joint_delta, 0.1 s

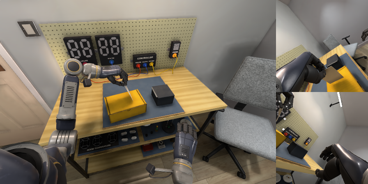R joints 52 40 -133 119 -67 -90 91, 431 -69 92, 85 -2 -53, 53 -1 85, 39, tips 15 20 125, 21 74 125, 4 74 125, -13 74 122, -28 76 109. L joints 46 51 -24 89 81 -88 -39, 549 238 207, 31 -39 -87, -55 67 -50, 0, tips 15 -41 123, 20 -52 125, 4 -54 124, -12 -52 121, -28 -51 109. Torso joints 492. Base. Head 17 41. Camera 114 26 562, 72 23 -65, 30 -95 0

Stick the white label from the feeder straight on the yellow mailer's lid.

R500500500500500500500501t500500500i500500500m500500500r500500500l501500500 L504487500512491507511500t501494498i500507497m500503499r500500500l500500500 B500500500
